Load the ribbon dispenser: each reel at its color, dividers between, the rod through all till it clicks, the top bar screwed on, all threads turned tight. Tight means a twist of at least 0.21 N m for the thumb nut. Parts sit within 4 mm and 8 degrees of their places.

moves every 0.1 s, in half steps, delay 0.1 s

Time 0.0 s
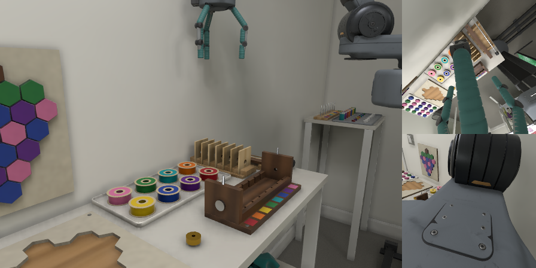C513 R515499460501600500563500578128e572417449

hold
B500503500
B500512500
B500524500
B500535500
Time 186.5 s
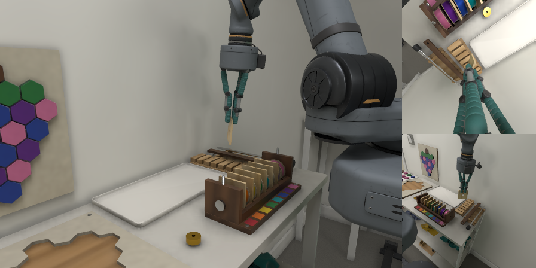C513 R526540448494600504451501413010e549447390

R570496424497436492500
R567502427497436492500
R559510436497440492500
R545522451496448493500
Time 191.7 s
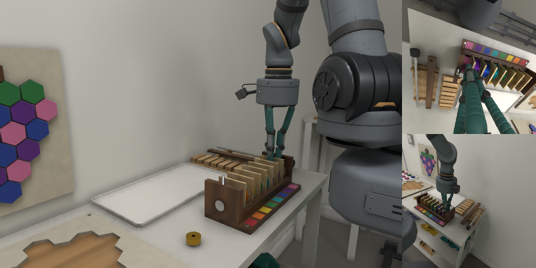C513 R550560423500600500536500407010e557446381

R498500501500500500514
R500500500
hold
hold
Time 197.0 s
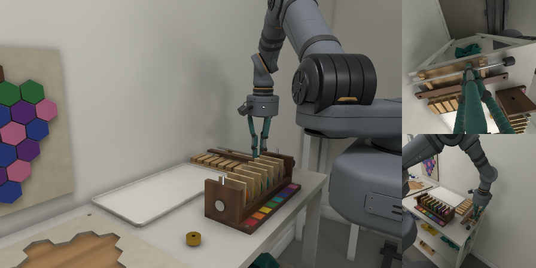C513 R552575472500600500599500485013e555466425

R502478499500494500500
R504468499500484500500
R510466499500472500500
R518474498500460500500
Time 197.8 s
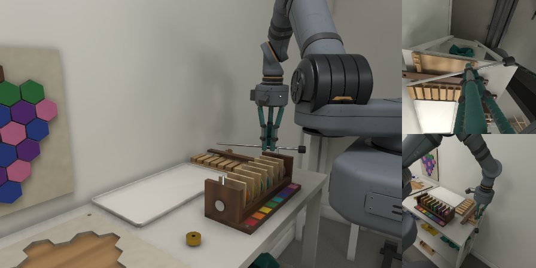C513 R560567471500600500595500530013e558460422

R546500493499446498500
R547502495497446499500
R545504496500446500500
R544506494500448500500
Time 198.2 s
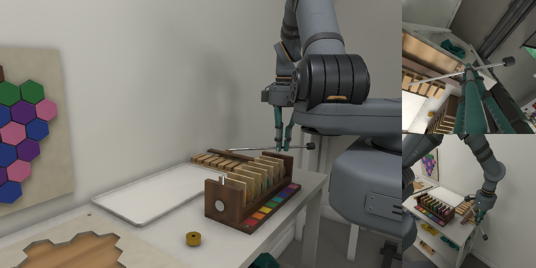C513 R570567470500600500575500566013e564459423

R544506494499448498500
R544506494499446498500e522504503
R544508494499448498500e522506503
R542506494500450500500e523506501
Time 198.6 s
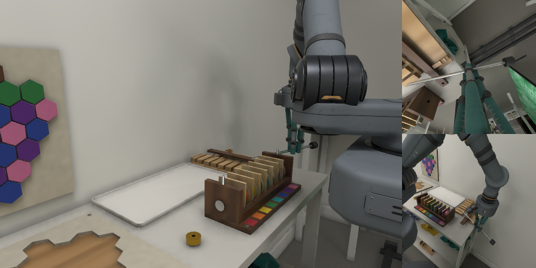C513 R580569468500600500543500590013e569458423

R534504495500458500500e519504500
R524504496499472498500e511498503
R512504498499484498500
R504502501
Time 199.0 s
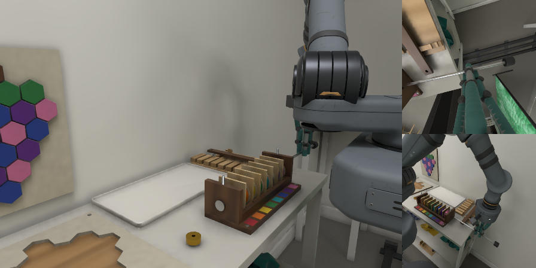C513 R586570467500600500517500598013e573459424

hold
R500498500502500499500
hold
hold
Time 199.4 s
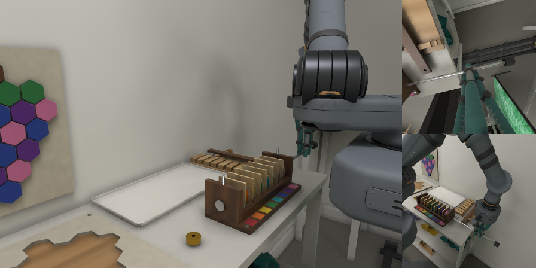C513 R587570467500600500515500599013e573459424

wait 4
R497500499
R496498495
R493498492498498501500
R490498489
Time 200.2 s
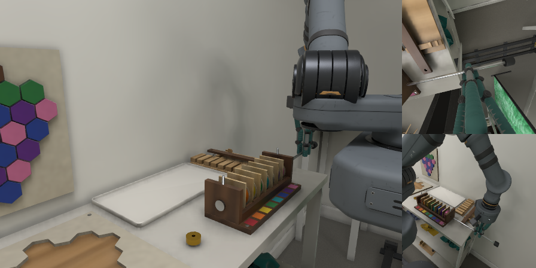C513 R586570467500600500516500599013e573458423

R490500489
R490500489
R489500487
R489500487
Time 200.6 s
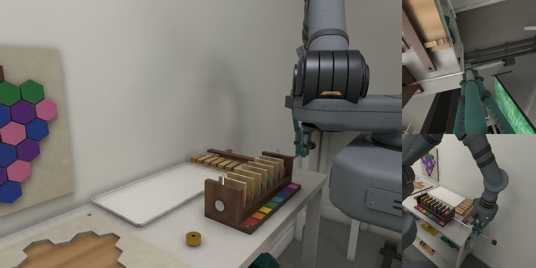C513 R584570464500600499515500599013e572458422

R490500489
R493498492
hold
R499500498
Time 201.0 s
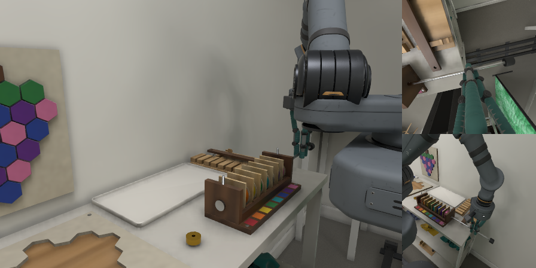C513 R582570462500600500515500599013e571457420

hold
hold
R496500493
R489500485
R482498477
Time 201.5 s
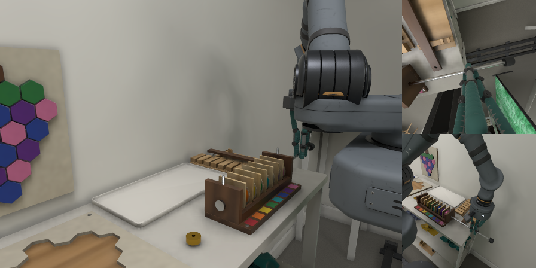C513 R582570462500600499515501599013e571457419

R475498470500500500500
R475500468
R472500467
R472500467
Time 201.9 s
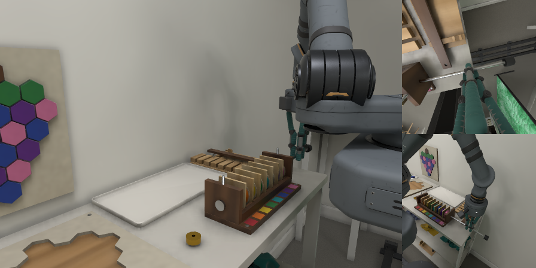C513 R577570455500600500515500599013e568455414

R474498466
R474498466
R473500469
R472500467
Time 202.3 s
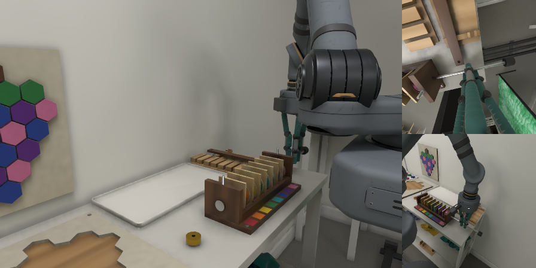C513 R571569448500600500515500599013e565452409

R474500466
R475498468
R475498468
R479498473
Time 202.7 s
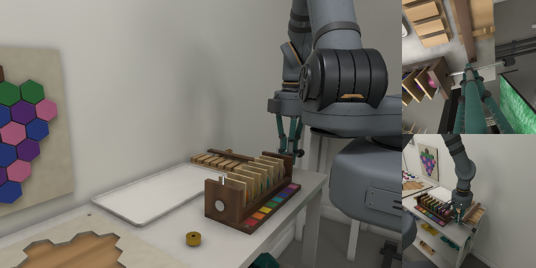C513 R565570441500600500515500599013e562450403

R485498482
R493498492
R497498497499500503500
hold
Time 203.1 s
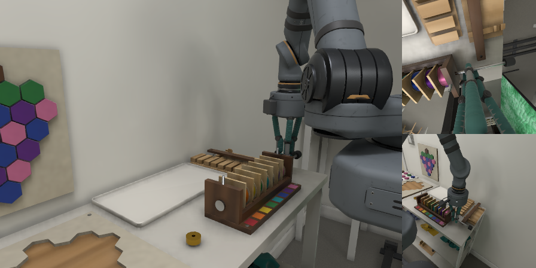C513 R562570437501600500515500599013e560450400

hold
R500500500
hold
hold
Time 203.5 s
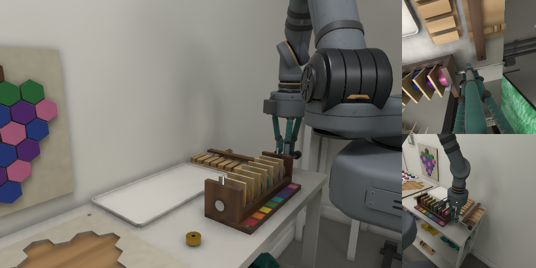C513 R562570437500600500515500599013e561450400

hold
R500500500502500499528
hold
hold
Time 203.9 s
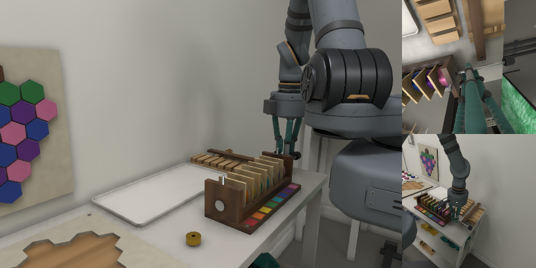C513 R562570437500600500515500599017e561450400

hold
hold
hold
hold
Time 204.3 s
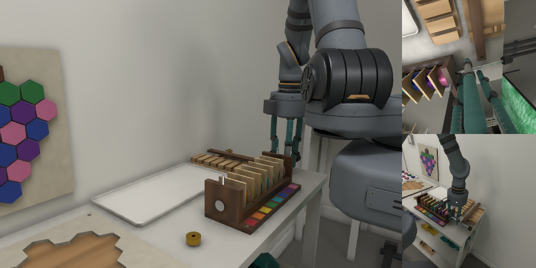C513 R562570437500600500515500599042e561450400

R504498505
R510496511498500501500
R522488529498498501500
R537476547498492501500
R547474558496476506500
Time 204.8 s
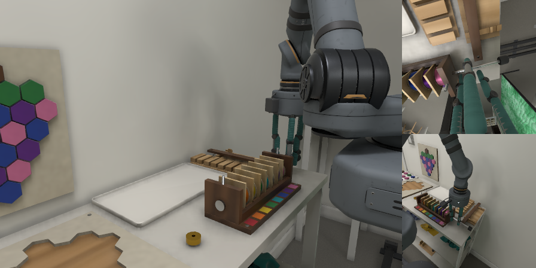C513 R564568440500600500515501599041e562450402

R549482564493456511500
R547494565491444511500
R543504561491440511500
R532518546495456510500
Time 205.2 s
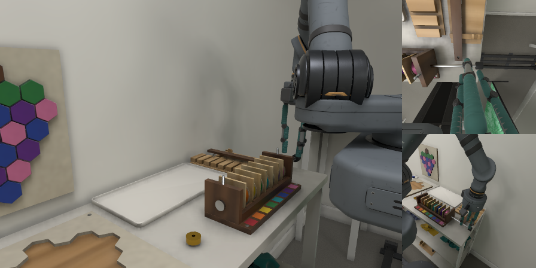C513 R574564453494600493485506599041e568452415

R522534529497476505500
R511532513
R504522505
R501510502
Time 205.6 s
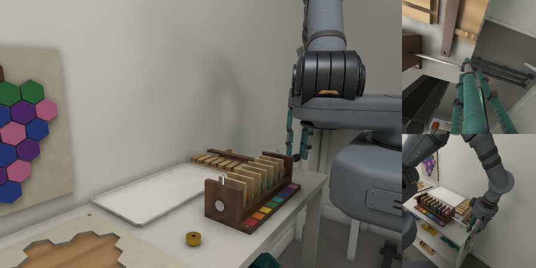C513 R580570461491599488463508593041e574458427

hold
R499500498501500502500
hold
R500500500500500500500
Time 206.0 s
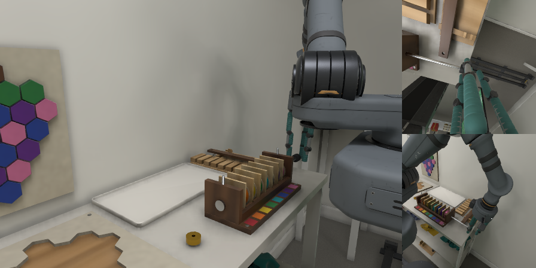C513 R580571461491599488463508593042e574459427

hold
R500500500500500500475
R499500498
hold
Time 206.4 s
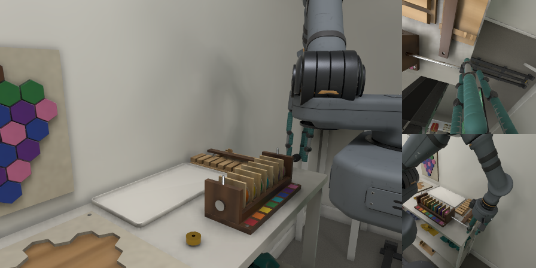C513 R580571461491599488463508593041e574459427

R497500497
R496500495
R494498494
R493496492501500497500
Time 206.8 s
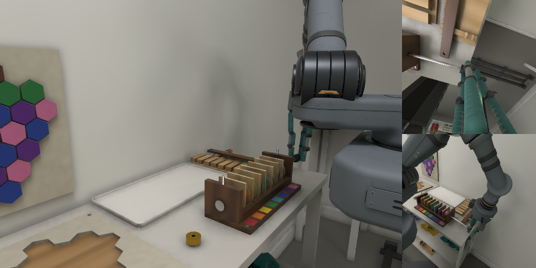C513 R579571460491599488463507593027e574459427

R492494490503500497500
R489492487503500497500
R480494477
R474496466
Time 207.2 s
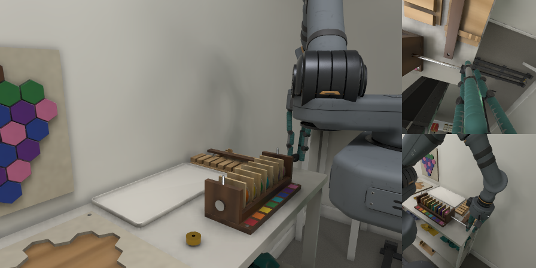C513 R577570458493599490464506593026e572457423

R467498458
R464498455
R462498456
R462498456
